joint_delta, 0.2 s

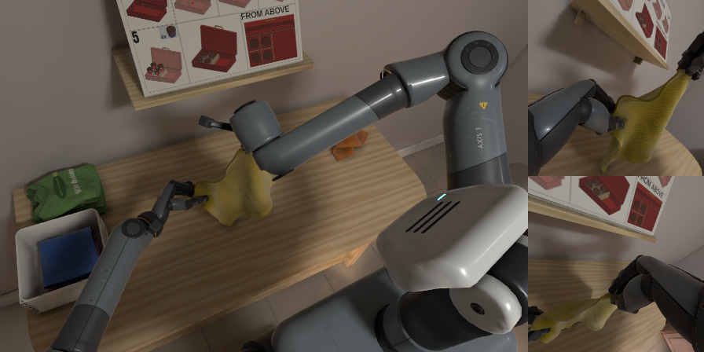R joints 118 51 -100 124 82 -88 140, 522 -38 1136, 9 6 -99, 72 -70 2, 0, tips 13 40 122, 24 54 124, 6 58 125, -13 50 121. L joints 17 59 -34 110 128 -22 -2, 535 77 981, -12 -93 -34, -97 18 -17, 0, tips 16 -37 125, 24 -52 125, 6 -52 125, -13 -48 121. Torso joints 706. Base. Camera 66 227 1757, 48 -34 -81, -46 -88 10

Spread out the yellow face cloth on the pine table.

R491533497531469531471500t509534482i498481490m500488494r500500500 L494489531482519436477500t506459478i498524489m500513493r500500500
